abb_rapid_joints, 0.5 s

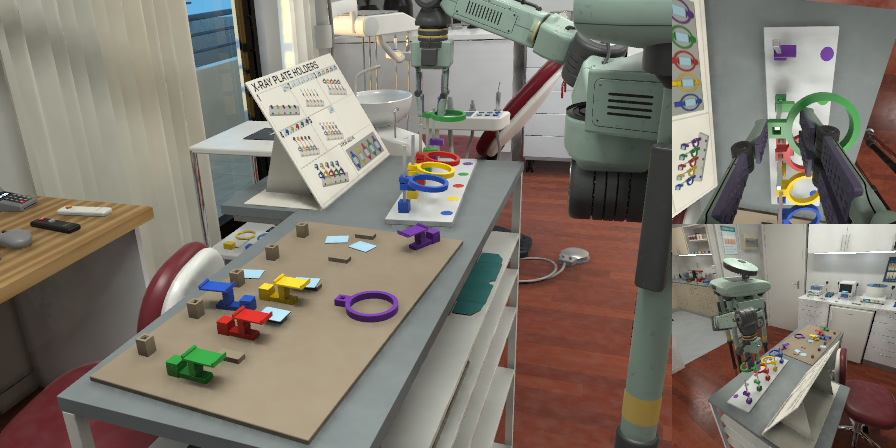R joints 66 108 -74 72 104 -107 -106, 742 -262 163, 4 1 -100, -89 -45 -4, 32. Torso joints 617. Base. Camera -137 894 468, 67 -64 -37, -71 -70 -7
MoveAbsJ [65.8,108.4,-74.4,71.8,103.8,-107.5,-105.9], vmax, fine, tool0;
g_MoveTo 32.0;
Set_torso [616.6];
Set_base [0.0,0.0,0.0];

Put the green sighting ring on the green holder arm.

MoveAbsJ [67.4,104.5,-77.0,77.1,101.7,-103.4,-103.9], vmax, fine, tool0;
g_MoveTo 25.2;
Set_base [-0.2,-0.2,0.0];
